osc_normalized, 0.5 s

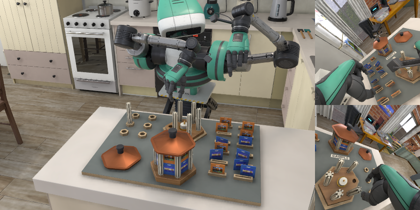R 436 121 151, 2 -1 -100, 90 -43 2, 19, tips 13 22 124, 16 68 125, 6 45 66, -10 43 59, -21 40 54. L 400 331 289, -1 1 -100, -99 -12 1, 29, tips 15 -16 124, 15 -77 126, 6 -43 74, -10 -40 66, -22 -39 60. Base. Camera 1479 558 718, -79 -40 -47, -43 90 -3

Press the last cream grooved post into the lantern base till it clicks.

[0.244, -0.599, 0.047, 0.010, 0.027, 0.090, 0.62, 0.004, 0.026, 0.000, 0.000, 0.000, 0.000, 0.000, -0.005, 0.027, 0.001, -0.002, 0.021, -0.002, -0.001, 0.006, 0.000, 0.000, 0.000, 0.000, 0.000, 0.000, 0.39, 0.000, 0.000, 0.000, 0.000, 0.000, 0.000, 0.000, 0.000, 0.000, 0.000, 0.000, 0.000, 0.000, 0.000, 0.000, 0.000, 0.000, 0.000]
